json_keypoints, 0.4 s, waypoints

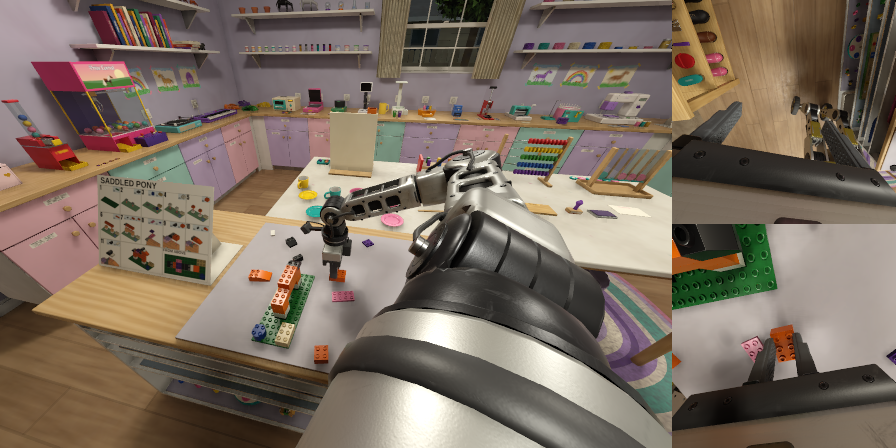R 332 -462 59, 1 0 -100, 39 -92 0, 24. L 351 395 377, 0 0 -100, 0 -100 0, 110. Base. Head -58 36. Camera 86 -75 560, 43 -69 -59, -85 -53 0
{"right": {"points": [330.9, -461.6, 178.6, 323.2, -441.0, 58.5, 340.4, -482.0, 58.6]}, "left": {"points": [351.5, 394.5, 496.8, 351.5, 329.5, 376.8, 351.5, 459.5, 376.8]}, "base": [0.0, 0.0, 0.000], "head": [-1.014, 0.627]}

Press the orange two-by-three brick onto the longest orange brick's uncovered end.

{"right": {"points": [351.7, -411.2, 264.1, 353.1, -401.1, 144.2, 350.6, -421.3, 144.1]}, "left": {"points": [351.2, 394.8, 496.5, 351.2, 329.8, 376.5, 351.2, 459.8, 376.5]}, "head": [-1.012, 0.627]}
